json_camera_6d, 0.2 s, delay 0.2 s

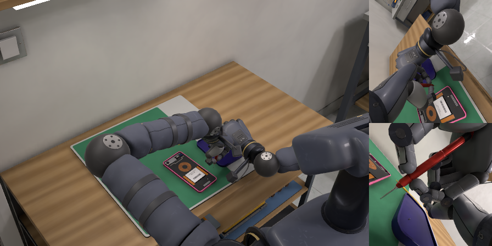R 116 35 1419, -27 -1 96, -50 -85 -15, 0, tips 35 65 102, 21 42 64, 5 40 64, -10 38 59, -22 38 55. L 88 115 1308, -27 73 63, -69 31 -66, 0, tips 18 -36 107, 18 -57 108, 6 -45 63, -10 -42 56, -22 -42 51. Base. Camera 1796, 2 -75 -66
{"right": {"position": [0.116, 0.035, 1.419], "rotation": [-0.820, 0.525, -0.227, -0.503, -0.851, -0.148], "gripper": 0.000, "thumb": [0.035, 0.065, 0.102], "index": [0.021, 0.042, 0.064], "middle": [0.005, 0.040, 0.064], "ring": [-0.010, 0.038, 0.059], "little": [-0.022, 0.038, 0.055]}, "left": {"position": [0.088, 0.115, 1.308], "rotation": [0.672, 0.613, -0.416, -0.688, 0.310, -0.656], "gripper": 0.000, "thumb": [0.018, -0.036, 0.107], "index": [0.018, -0.057, 0.108], "middle": [0.006, -0.045, 0.063], "ring": [-0.010, -0.042, 0.056], "little": [-0.022, -0.042, 0.051]}, "base": [0.000, 0.000, 0.000]}

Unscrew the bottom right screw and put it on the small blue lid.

{"right": {"position": [0.115, 0.035, 1.419], "rotation": [-0.820, 0.525, -0.227, -0.504, -0.851, -0.148], "gripper": 0.000, "thumb": [0.034, 0.065, 0.102], "index": [0.021, 0.042, 0.065], "middle": [0.005, 0.040, 0.064], "ring": [-0.010, 0.038, 0.059], "little": [-0.022, 0.037, 0.055]}, "left": {"position": [0.094, 0.117, 1.298], "rotation": [0.684, 0.504, -0.527, -0.710, 0.295, -0.640], "gripper": 0.000, "thumb": [0.019, -0.044, 0.103], "index": [0.019, -0.051, 0.104], "middle": [0.006, -0.045, 0.063], "ring": [-0.011, -0.042, 0.056], "little": [-0.022, -0.041, 0.052]}, "base": [0.000, 0.000, 0.000]}
